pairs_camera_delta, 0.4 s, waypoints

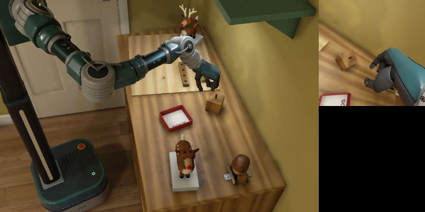R 182 -68 1246, 1 75 66, 100 -4 2, 17, tips 15 25 124, 15 69 125, 7 44 74, -10 40 66, -21 39 60. Base. Camera 1028, 0 -69 -72

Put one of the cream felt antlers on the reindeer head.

position x=+26 y=-96 z=+138 rotation rx=-13.3 ry=-0.1 rz=+0.3 grip=+1 thumb thumb_x=+0 thumb_y=-1 thumb_z=+0 index index_x=+0 index_y=+0 index_z=+0 middle middle_x=+0 middle_y=+0 middle_z=-1 ring ring_x=+0 ring_y=+0 ring_z=-1 little little_x=+0 little_y=+0 little_z=+0 | base forward=+0 left=+0 turn_left=+0.0
